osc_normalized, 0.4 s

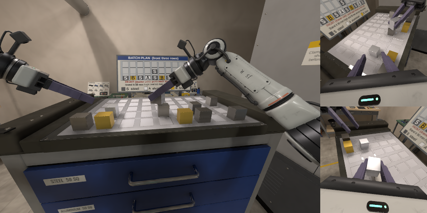R 610 38 341, 29 75 -60, 93 -36 2, 42. L 554 287 344, 58 -58 -57, -71 -71 0, 60. Base. Head 2 19. Camera 163 2 448, 95 3 -33, 3 -100 0

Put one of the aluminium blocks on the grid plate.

[-0.206, 0.124, -0.030, -0.023, 0.011, 0.419, 0.50, 0.000, 0.000, 0.000, 0.000, 0.000, 0.000, 0.06, 0.000, 0.000, 0.000, 0.000, 0.000]
